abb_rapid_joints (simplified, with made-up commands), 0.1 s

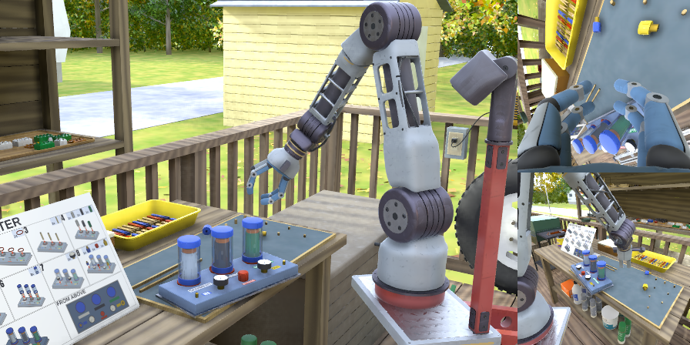R joints 69 11 130 68 31 63, 596 -405 188, 59 -18 -79, -78 11 -61, 31, tips 18 -24 147, 18 23 147, -18 23 147, -18 -23 146. Torso joints 319. Base. Camera 914 1265 670, -18 -95 -24, -98 18 1
MoveAbsJ [68.9,10.8,130.5,68.2,31.5,63.2], v10, fine, tool0;
g_MoveTo 30.9;
Set_thumb [17.9,-23.8,147.0];
Set_index [18.4,23.2,146.8];
Set_middle [-18.4,23.2,146.6];
Set_ring [-18.4,-22.6,146.5];
Set_torso [319.1];
Set_base [0.0,0.0,0.0];

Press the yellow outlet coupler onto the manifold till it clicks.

MoveAbsJ [72.2,14.9,130.3,77.6,33.4,68.2], v400, fine, tool0;
g_MoveTo 30.3;
Set_index [18.4,22.6,145.9];
Set_middle [-18.4,22.8,146.7];
Set_ring [-18.4,-22.9,146.5];
Set_base [0.1,0.1,0.0];
